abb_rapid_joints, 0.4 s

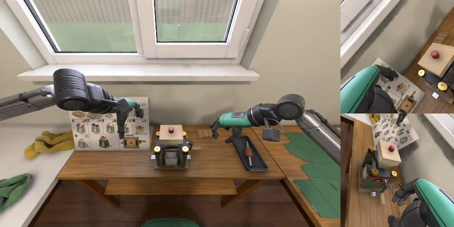R joints 12 56 -4 130 75 -79 -13, 384 -204 219, -1 0 -100, 61 79 -1, 27, tips 15 26 124, 24 68 125, 6 68 125, -10 40 66, -21 39 60. L joints 83 68 -73 137 65 -74 50, 400 144 279, 0 2 -100, -94 35 0, 96, tips 15 9 124, 24 -102 125, 7 -102 125, -10 -40 65, -21 -39 58. Torso joints 321. Head 0 38. Camera 109 0 586, 75 0 -66, 0 -100 0
T_ROB_R: MoveAbsJ [11.9,56.2,-4.1,129.9,74.9,-79.3,-12.6], vmax, fine, tool0;
T_ROB_R: g_MoveTo 26.8;
T_ROB_R: Set_thumb [15.4,25.9,124.2];
T_ROB_R: Set_index [23.6,67.7,125.1];
T_ROB_R: Set_middle [6.3,67.8,124.8];
T_ROB_R: Set_ring [-9.8,40.4,65.8];
T_ROB_R: Set_little [-21.0,38.7,59.8];
T_ROB_L: MoveAbsJ [83.3,68.4,-73.4,137.0,64.8,-73.6,49.8], vmax, fine, tool0;
T_ROB_L: g_MoveTo 95.9;
T_ROB_L: Set_thumb [15.0,8.7,123.8];
T_ROB_L: Set_index [23.7,-102.1,125.0];
T_ROB_L: Set_middle [6.7,-102.1,125.5];
T_ROB_L: Set_ring [-9.6,-40.1,64.6];
T_ROB_L: Set_little [-21.4,-38.9,58.3];
Set_torso [321.2];
Set_head [0.0,38.1];

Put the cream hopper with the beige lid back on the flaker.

T_ROB_R: MoveAbsJ [11.9,56.2,-4.2,129.9,74.9,-79.4,-12.6], vmax, fine, tool0;
T_ROB_R: Set_thumb [15.7,26.4,124.3];
T_ROB_R: Set_index [23.7,67.3,125.1];
T_ROB_R: Set_middle [6.3,68.2,125.0];
T_ROB_R: Set_ring [-9.8,40.4,65.1];
T_ROB_R: Set_little [-21.2,39.1,59.5];
T_ROB_L: MoveAbsJ [80.9,78.6,-71.8,137.2,71.4,-65.0,37.6], vmax, fine, tool0;
T_ROB_L: g_MoveTo 96.0;
T_ROB_L: Set_thumb [14.9,8.9,123.8];
T_ROB_L: Set_middle [6.7,-101.9,125.5];
T_ROB_L: Set_ring [-9.6,-40.1,65.7];
T_ROB_L: Set_little [-21.3,-38.8,59.0];
Set_head [-0.1,38.1];
